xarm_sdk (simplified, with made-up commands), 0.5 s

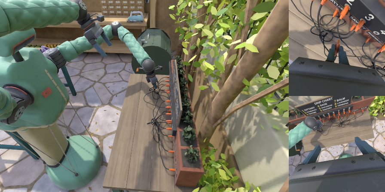R 555 34 1380, 50 0 -87, 1 -100 0, 110. L 814 242 971, 25 11 -96, 38 -92 0, 13. Base. Camera 817 -718 1761, -7 73 -68, 100 8 -1
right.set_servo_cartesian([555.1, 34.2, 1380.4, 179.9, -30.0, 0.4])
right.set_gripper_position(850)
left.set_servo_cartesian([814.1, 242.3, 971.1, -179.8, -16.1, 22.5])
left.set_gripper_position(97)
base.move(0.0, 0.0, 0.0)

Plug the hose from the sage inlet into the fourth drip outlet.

right.set_servo_cartesian([555.0, 34.5, 1380.9, 179.8, -30.1, 0.5])
left.set_servo_cartesian([877.0, 165.2, 972.5, -180.0, -21.9, 0.4])
left.set_gripper_position(0)
